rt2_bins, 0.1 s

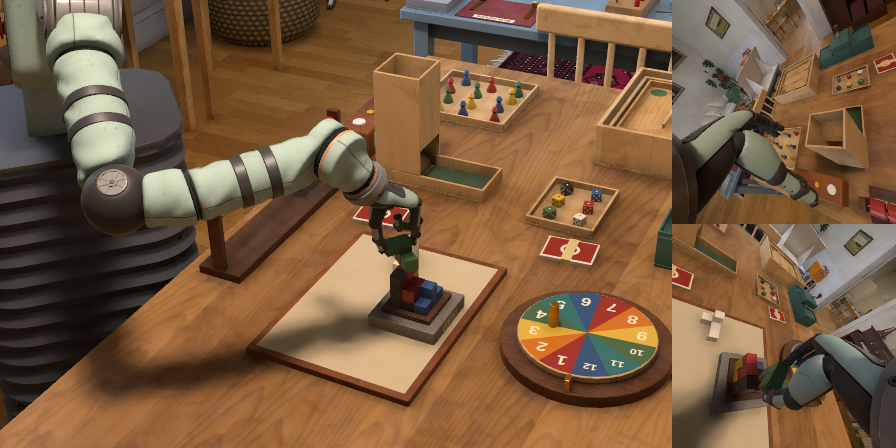R 411 -499 159, 0 0 -100, 100 10 0, 22, tips 13 15 104, 13 62 105, 6 37 53. L 514 -3 337, 0 0 -100, -100 0 0, 81, tips 13 10 103, 18 -89 104, 3 -89 105. Base. Camera -13 -1770 1038, 21 82 -53, 96 -28 -5

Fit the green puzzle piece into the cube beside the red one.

0 138 130 127 128 128 156 234 128 128 128 128 128 128 128 128 128 128 128 128 128 128 128 0 128 128 128 128 128 128 128 128 128 128 128 128
